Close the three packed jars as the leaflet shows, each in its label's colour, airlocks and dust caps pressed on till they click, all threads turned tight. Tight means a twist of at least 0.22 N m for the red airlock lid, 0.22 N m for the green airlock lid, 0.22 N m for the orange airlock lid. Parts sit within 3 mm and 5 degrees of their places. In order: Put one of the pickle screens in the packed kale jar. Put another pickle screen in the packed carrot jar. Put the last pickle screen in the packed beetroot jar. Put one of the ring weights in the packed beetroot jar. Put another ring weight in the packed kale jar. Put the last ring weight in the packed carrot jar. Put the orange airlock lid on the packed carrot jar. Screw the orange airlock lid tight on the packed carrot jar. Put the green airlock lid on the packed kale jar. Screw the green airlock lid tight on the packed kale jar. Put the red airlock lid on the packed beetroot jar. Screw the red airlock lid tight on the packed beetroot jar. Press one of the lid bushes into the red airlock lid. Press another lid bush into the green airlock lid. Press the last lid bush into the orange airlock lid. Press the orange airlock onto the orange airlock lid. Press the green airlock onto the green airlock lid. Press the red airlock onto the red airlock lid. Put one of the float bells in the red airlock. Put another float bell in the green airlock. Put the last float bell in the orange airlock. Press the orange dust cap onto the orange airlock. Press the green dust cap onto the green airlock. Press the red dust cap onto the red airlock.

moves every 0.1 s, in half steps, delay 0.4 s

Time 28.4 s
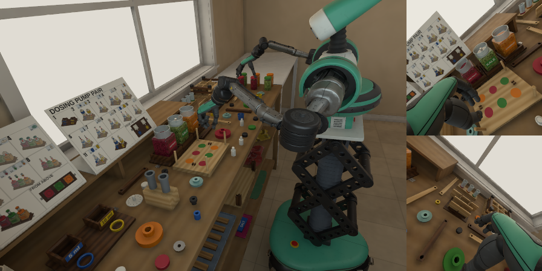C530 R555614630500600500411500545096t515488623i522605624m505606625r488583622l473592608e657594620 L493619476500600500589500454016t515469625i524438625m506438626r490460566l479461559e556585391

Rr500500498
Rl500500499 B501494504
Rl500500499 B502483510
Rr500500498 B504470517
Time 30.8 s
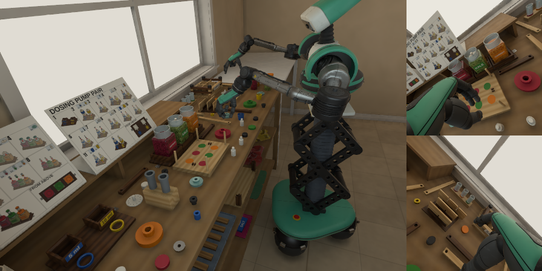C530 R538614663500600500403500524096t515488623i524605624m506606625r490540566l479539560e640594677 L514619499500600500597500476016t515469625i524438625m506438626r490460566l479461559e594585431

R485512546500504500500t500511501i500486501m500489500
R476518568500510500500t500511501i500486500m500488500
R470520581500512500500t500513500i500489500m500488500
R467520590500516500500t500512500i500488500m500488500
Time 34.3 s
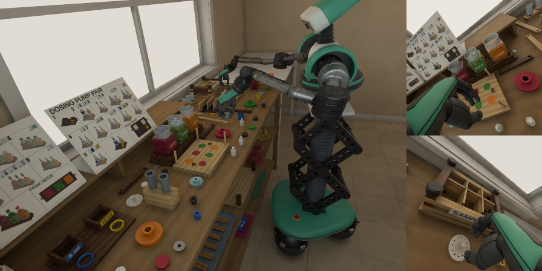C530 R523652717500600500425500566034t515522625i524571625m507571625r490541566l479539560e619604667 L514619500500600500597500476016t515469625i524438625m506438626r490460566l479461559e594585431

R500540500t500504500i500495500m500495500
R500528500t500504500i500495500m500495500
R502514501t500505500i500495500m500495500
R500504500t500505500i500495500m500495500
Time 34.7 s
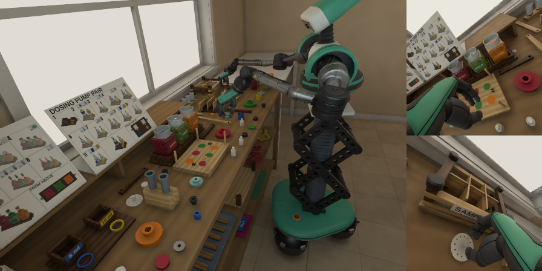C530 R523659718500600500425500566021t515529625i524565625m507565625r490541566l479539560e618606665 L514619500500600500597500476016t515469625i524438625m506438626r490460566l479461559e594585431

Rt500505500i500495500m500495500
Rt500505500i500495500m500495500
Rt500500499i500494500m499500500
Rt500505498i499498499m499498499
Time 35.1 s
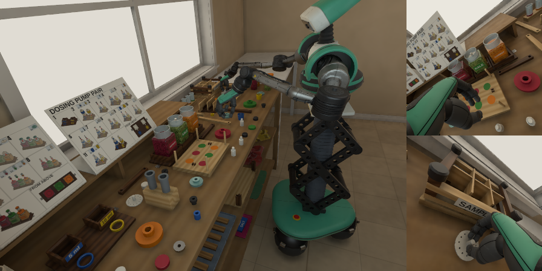C530 R523664718500600500425500566010t515534625i524559625m507559625r490541566l479539560e617607664 L514619500500600500597500476016t515469625i524438625m506438626r490460566l479461559e594585431

Rt501510496i499498498m499496497r500500497l500500498
Rt501509498i499500499m500497499l501500497
R500496500t501506499r500500497
R500482500t500505499i499497499r500500497l501500498e502488507
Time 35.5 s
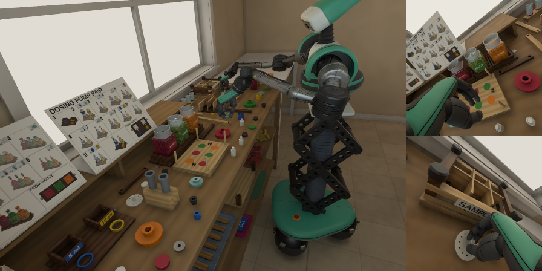C530 R523664718499600500425500566005t515535625i524555626m506557626r490541566l479539560e617607664 L514619500500600500597500476016t515469625i524438625m506438626r490460566l479461559e594585431

R500464500l500500498e507484511
R500440500500498500500m500497498r500501498e510480516
R501422498500494500500
R497406495500492500500m500497498r500501498l500501499
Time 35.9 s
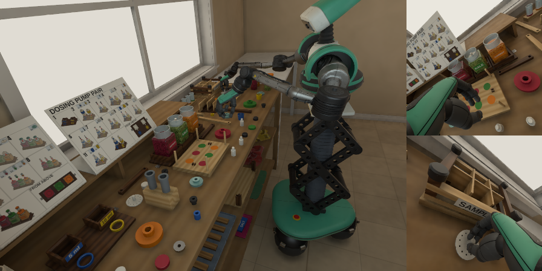C530 R523664718500600500425500566004t516537625i524557626m506557626r490540563l479539557e617607664 L514619500500600500597500476016t515469625i524438625m506438626r490460566l479461559e594585431

R494400487498492499500t500506498
R489402475499490497500l500501499
R483406461501488498500r499501499l500501499
R478418445500488500500m500496499
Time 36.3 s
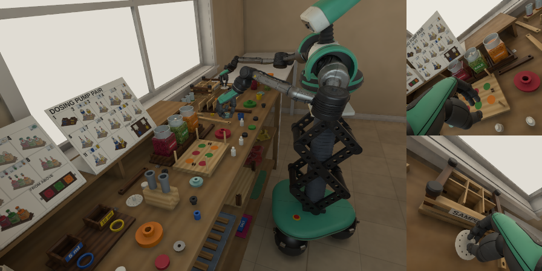C530 R523651718499600500423499564004t515537625i524556625m506556625r490541561l479539555e619604667 L514619500500600500597500476016t515469625i524438625m506438626r490460566l479461559e594586431

R472432430498490499500t499507498i499496499r500501499l500500499
R466452417498490499500r500500499
R461464412500490500500
R462478410500490500500t500507498r500500499l501500499
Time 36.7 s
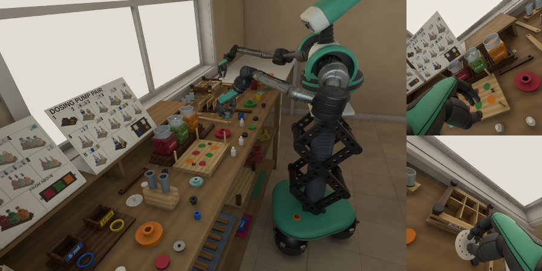C530 R520631712500600501419500558004t515537624i524556625m506556625r490542559l478541554e619598669 L514619500500600500597500476016t515469625i524438625m506438626r490460566l479461559e594586431

R462484408500492500500e473496485
R464488415498494499500
R470488425498496499500
R475492440
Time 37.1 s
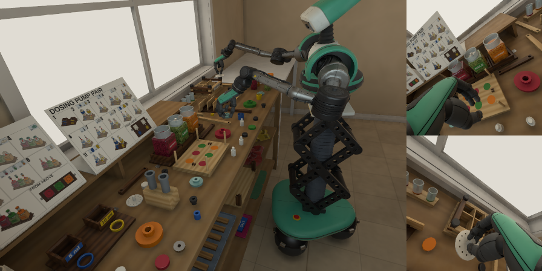C530 R513621695500600500415500552004t515537624i523556626m507556626r490542558l478541553e615596667 L514619500500600500597500476016t515469625i524438625m506438626r490460566l479461559e594586431

R481494454
R491498476
hold
R502500501
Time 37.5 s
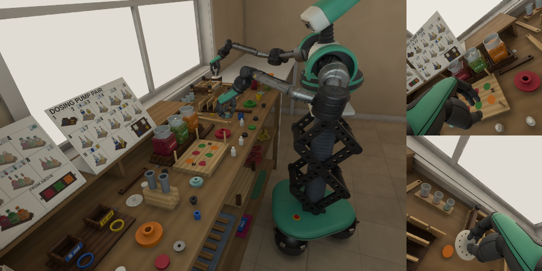C530 R506619678500600500413500549004t515537624i523556626m507556626r490542558l479541552e609596663 L514619500500600500597500476016t515469625i524438625m506438626r490460566l479461559e594585431

hold
R500498500
B500503499
B501510498
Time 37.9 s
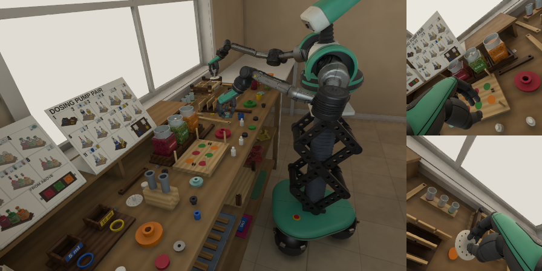C530 R504618673500600500413500549004t515537624i523556626m507556626r490542558l479541552e607596662 L513619500500600500597500476016t515469625i524438625m506438626r490460566l479461559e594585431

B502519496
B503527494
B503535492
B503541490
B504547489
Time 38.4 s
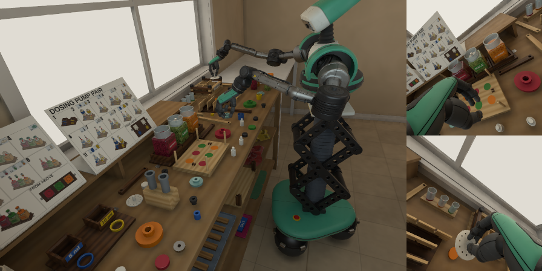C530 R504618673500600499413501549004t515537624i523556626m507556626r490542558l479541552e607596660 L513619499500600500597500476016t515469625i524438625m506438626r490460566l479461559e594585430

B505552488
B506557487
B506560486
B506563486
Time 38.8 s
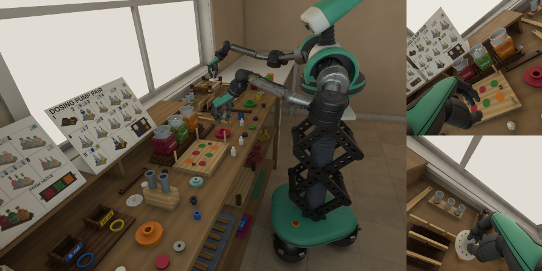C530 R502618662500600499414501551004t515537624i523556626m507556626r490542558l479541552e605596648 L507619488500600500596500473016t515469625i524438625m506438626r490460566l479461559e586585418

B506565485
B506565485
B506564485
B506562486
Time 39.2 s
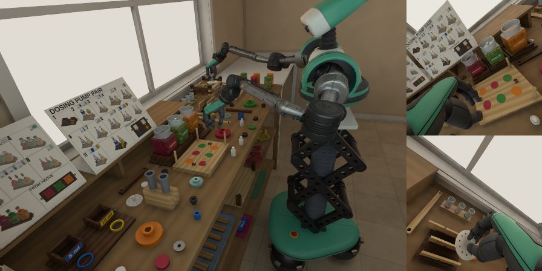C530 R499618645500600499416500554004t515537624i523556626m507556626r490542558l479541552e600596627 L497619472500600500595500470016t515469625i524438625m506438626r490460566l479461559e574585399

B506560486
B505556487
B504551488
B504546490
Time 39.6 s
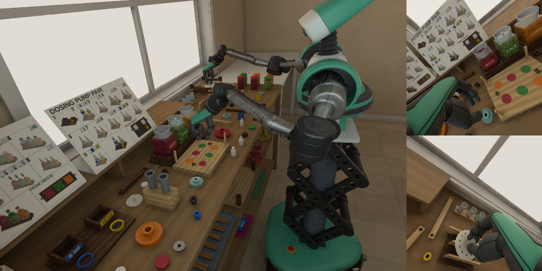C530 R494618626500600500418500558004t515537624i523556626m507556626r490542558l479541552e595596604 L485619452500600500594500466016t515469625i524438625m506438626r490460566l479461559e558585376

B504540491
B503533493
B502525494
R503502505500500500500 B501517496
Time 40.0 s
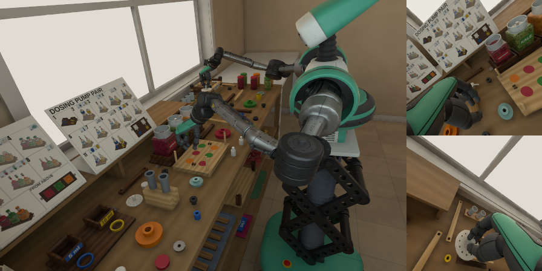C530 R489618609500600500421500561004t515537624i523556626m507556626r490542558l479541552e589596583 L473619436500600501593500462016t515469625i524438625m506438626r490460566l479461559e544585357

B501509498
hold
hold
hold
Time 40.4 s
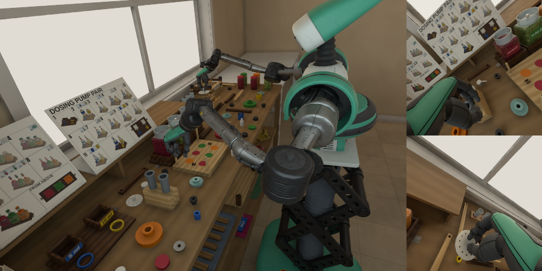C530 R485618599500600500422500562004t515537624i523556626m507556626r490542558l479541552e585596571 L466619426500600501592500460016t515469625i524438625m506438626r490460566l479461559e535585346

hold
hold
R490496480500498500500
R476496463500494500500
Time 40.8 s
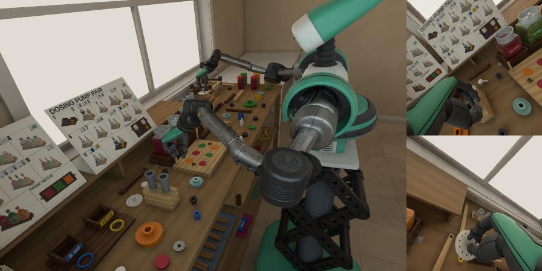C530 R485618598500600500422500563004t515537624i523556626m507556626r490542558l479541552e584596569 L465619425500600500592500460016t515469625i524438625m506438626r490460566l479461559e533585344

R462496442500488500500
R452494428500484500500
R447492418500482500500
R445492415500480500500t499506498m499495497
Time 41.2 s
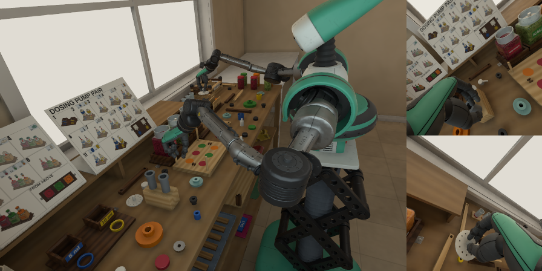C530 R484618596500600500422500562004t515537624i523556626m507556626r490542558l479541552e583596569 L465619425500600500592500460016t515469625i524438625m506438626r490460566l479461559e533585344

R447492416500480500500
R449490418499480502500
R453494426500484500500
R458494434502488501500t500507498m500497499
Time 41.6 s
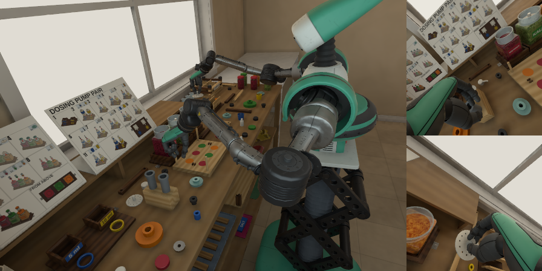C530 R475617582500600500416501554004t515537624i523556626m507556626r490542558l479541552e576596564 L465619425500600500592500460016t515469625i524438625m506438626r490460566l479461559e533585344

R465494447
R476496458
R487496477
hold
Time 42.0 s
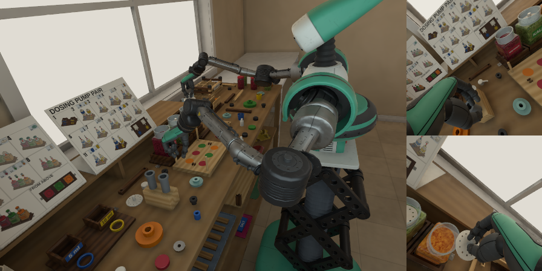C530 R464616565501600500409501542004t515536624i523555626m506555625r490542558l479541552e567595557 L465619425500600500592500460016t515469625i524438625m506438626r490460566l479461559e533585344

hold
hold
R505518497497500501500e510508509
R508536494
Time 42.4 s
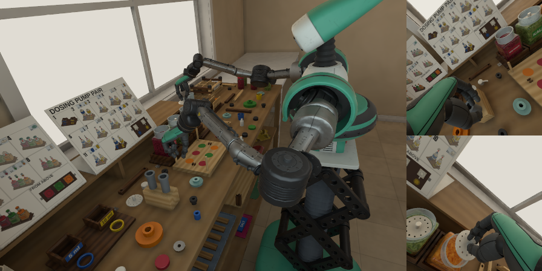C530 R459615557500600501408500540004t515537624i523555626m506556625r490542558l479541552e562593552 L465619425500600500592500460016t515469625i524438625m506438626r490460566l479461559e533585344

R510542495
R508536496499500502500
R505528497
R503524499
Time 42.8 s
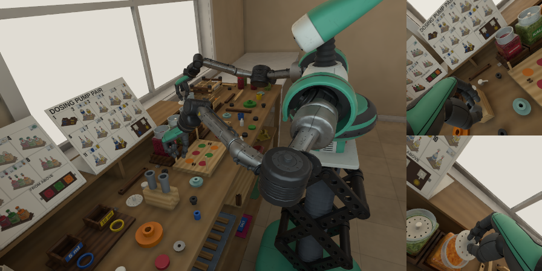C530 R459616556500600500408500540004t515537624i523555626m506556625r490542558l479541552e563594552 L465619425500600500592500460016t515469625i524438625m506438626r490460566l479461559e533585344

R500520500
R500520500
R500520500
R500520500
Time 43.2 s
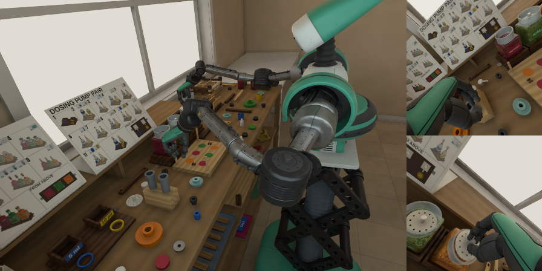C530 R460624555499600499408499540004t515537624i523555626m506556625r490542558l479541552e566599554 L465619425500600500592500460016t515469625i524438625m506438626r490460566l479461559e533585344

R502520501
R502518501
R500512500
hold
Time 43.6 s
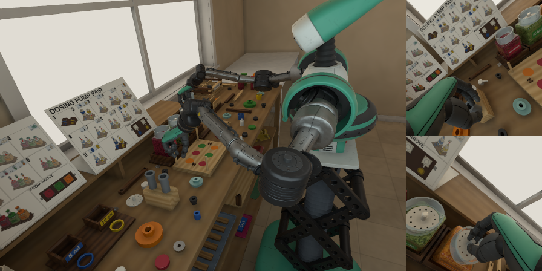C530 R460628555499600499408499540004t515537624i523555626m506556625r490542558l479541552e566601554 L465619425500600500592500460016t515469625i524438625m506438626r490460566l479461559e533585344

hold
hold
R500500500t500503499i500498499m500498499
R500498500t500501500i500501500m500500501
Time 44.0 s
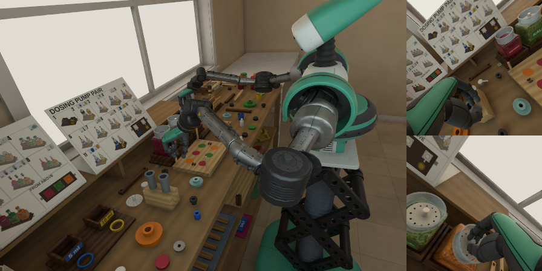C530 R461632555499600499408499540004t515537624i523555625m506556625r490542558l479541552e567602554 L465619425500600500592500460016t515469625i524438625m506438626r490460566l479461559e533585344

Rt500499500m500501500
Rt500498500i500502500m500502500
Rt500498500i500502500m500503500
Rt500497500i500503500m500503500
Rt500497500i500505500m500504500r500499502l500499502
Rm500505500r500497504l500499504
Rm501505500r500498507l500499503
R499498502m501505501 L496500501t500502499i500498500m500498499
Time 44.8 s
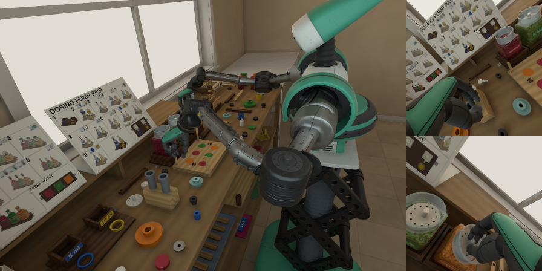C530 R460631555499600499408499540008t514534625i523557625m506558625r490542558l479541552e567602554 L465619425500600500592500460016t515469625i524438625m506438626r490460566l479461559e533585344

R499482502m501506501l500500502 L477502501500502500500t500507499i500493500m500493499
R503462503r500500502 L454506500t500509500i500491500m500491500
R527450507 L430510501500506500500
R557450512m500498500r500500501l500500502 L412512499500508500500
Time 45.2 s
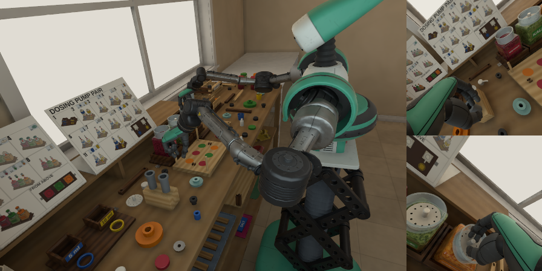C530 R461631555499600499408499540014t514532625i523562625m506560624r490540562l478540555e567602554 L465619425500600500592500460016t515469625i524438625m506438626r490460566l479461559e533585344

R586462519501500498500 L404512498499510502500
R603478525e580510557 L401514500499510502500
R611490527e593508557 L399516499499512502500
R612494526 L398522498499512502500
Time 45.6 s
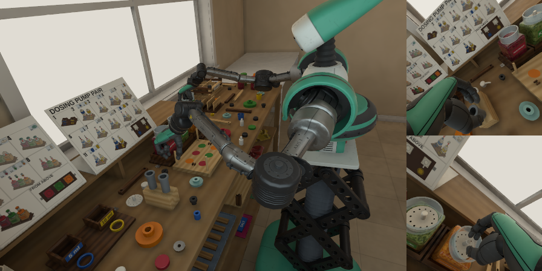C530 R463625556499600499408499540017t514532625i523562625m507565625r490540566l478540557e568601555 L456620425500600501591500458032t515477625i524430625m506430625r490460566l479461559e529592349

R612498526l501499501 L402534498501510504500
R612498526 L408548498501510504500
R612498526499498496500 L421562498499510504500
R612498524 L437574499499508504500
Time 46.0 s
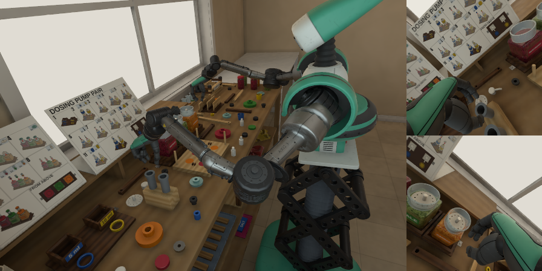C530 R482619561498600500408498540016t514531625i523562625m507563625r490540566l478540559e584603567 L436624424501600500587499451034t515478625i524429625m506429625r490460566l479461559e519600361

R604498523 L459578497499506504500
R594498522 L475574498
R575498516 L486562498501502503500
R555498512 L494550498
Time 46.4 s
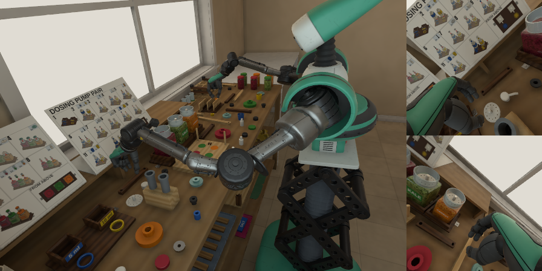C530 R505619566499600500408499540016t514531625i523562625m507563625r490540566l479539560e606602575 L417634424501600500583499444034t515478625i524429625m506429625r490460566l479461559e511602376

R532498506 L497528497
hold
R502500501500500500500
L500500500
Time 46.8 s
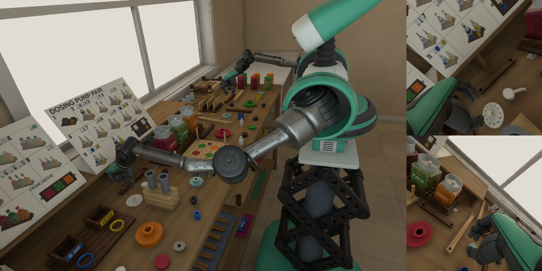C530 R524619571500600500408500539016t514531625i523562625m507563625r490540566l479539560e628592578 L411649424501600500581499441034t515478625i524429625m506429625r490460566l479461559e509605384

hold
L503502499t500495500i500502500m500503500
L504514499t500493500i500505500m500505500
L507530498t500493500
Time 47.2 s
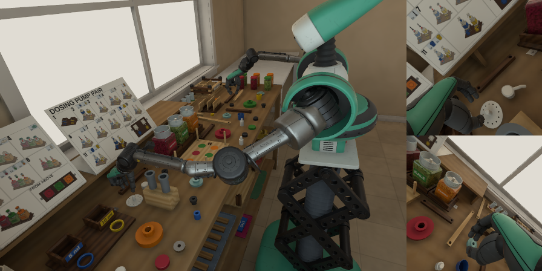C530 R528619572500600500408500539016t514531625i523562625m507563625r490540566l479539560e634587578 L411653424500600500581500441034t515478625i524429625m506429625r490460566l479461559e509606384

L509542499497500501500t500494500i500505500m500505500
L506546500t500495500i500505500m500505500
L504538501500500500500t500495500i500505500m500505500
L502528501t500494500i500505500m500505500
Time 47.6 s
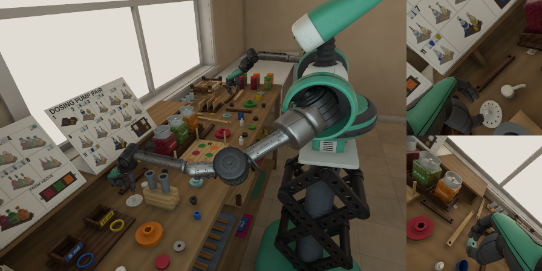C530 R528619572500600500408500539016t514531625i523562625m507563625r490540566l479539560e634587578 L411654424500600500581500441029t515474625i524431625m506431625r490460566l479461559e510607384

L501514498t500494500i500505500m500505500
Lt500494500i500505500m500505500
Lt500494500i499505500m500505500
Lt500499499i499505500m500503500
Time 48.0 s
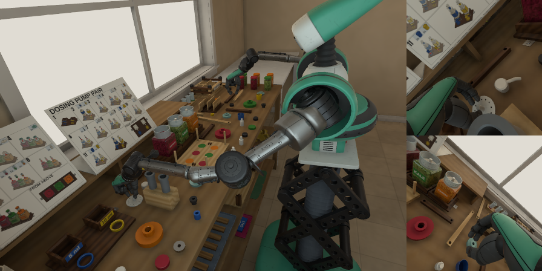C530 R528619572500600500408500539016t514531625i523562625m507563625r490540566l479539560e634587578 L413663424500600499581500441015t515467625i524437625m506437625r490460566l479461559e511610384

Lt500494498i499502499m500502499r500500499
Lt501489496i499503498m500503497r500500497l500500498
Lm500502498
Lm500504498r500500497l501500497
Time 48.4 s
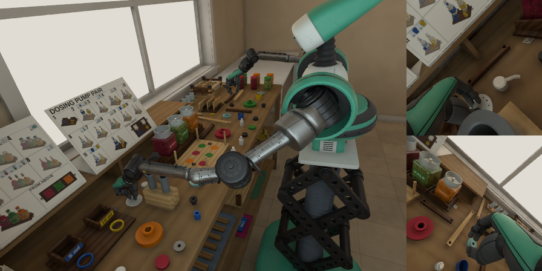C530 R528619572500600500408500539016t514531625i523562625m507563625r490540566l479539560e634587578 L413664423500600500581500441005t515462625i524442626m506442626r490460566l479461559e511611385

L500496500t501492498i499505499r500500497
L500480500500498500500l501499498
L500458500r500500497l500500498
L500430500500498500500e494476479
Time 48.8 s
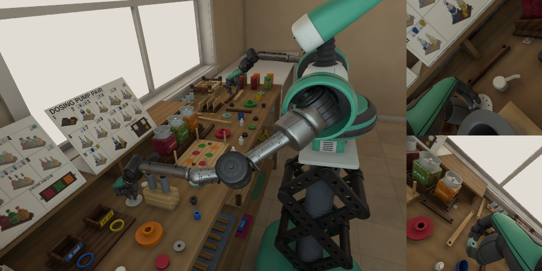C530 R528619572500600500408500539016t514531625i523562625m507563625r490540566l479539560e634587578 L413665423500600500581500441004t515461625i524442625m506442625r490460564l479461558e511611385

L501410503500496500500t501491497r500499497l500500498
L504396508500494500500
L507392517500494500500
L510396535500494500500r500499499l500499499
